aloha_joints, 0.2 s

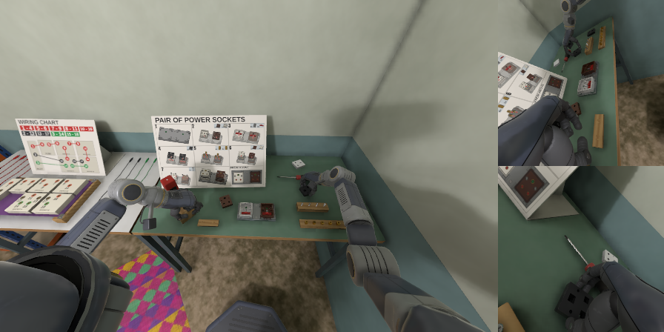R joints 13 47 -19 41 36 -55 -38, 673 -189 21, 0 0 -100, 87 50 0, 46, tips 15 15 124, 23 76 125, 6 76 125, -10 40 59, -21 40 53. L joints 96 56 -92 110 80 -70 -40, 385 280 132, 0 0 -100, -64 77 0, 4, tips 17 -33 107, 18 -61 108, 6 -43 74, -10 -40 66, -21 -39 60. Torso joints 629. Base. Camera 115 14 693, 70 12 -70, 17 -99 0
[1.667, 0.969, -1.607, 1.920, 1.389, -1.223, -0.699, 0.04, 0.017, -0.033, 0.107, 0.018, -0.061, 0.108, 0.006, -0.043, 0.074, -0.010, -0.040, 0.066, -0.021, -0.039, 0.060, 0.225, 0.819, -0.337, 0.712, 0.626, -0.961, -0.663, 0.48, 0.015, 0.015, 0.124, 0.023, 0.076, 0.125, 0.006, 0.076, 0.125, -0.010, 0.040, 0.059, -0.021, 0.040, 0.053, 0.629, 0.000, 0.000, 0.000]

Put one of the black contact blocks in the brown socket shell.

[1.668, 0.969, -1.608, 1.920, 1.390, -1.223, -0.700, 0.04, 0.017, -0.033, 0.107, 0.018, -0.061, 0.108, 0.006, -0.044, 0.074, -0.010, -0.040, 0.066, -0.021, -0.039, 0.059, 0.227, 0.812, -0.345, 0.823, 0.569, -1.033, -0.548, 0.33, 0.016, 0.030, 0.122, 0.023, 0.068, 0.124, 0.006, 0.069, 0.123, -0.010, 0.041, 0.057, -0.021, 0.040, 0.052, 0.629, 0.000, 0.000, 0.000]
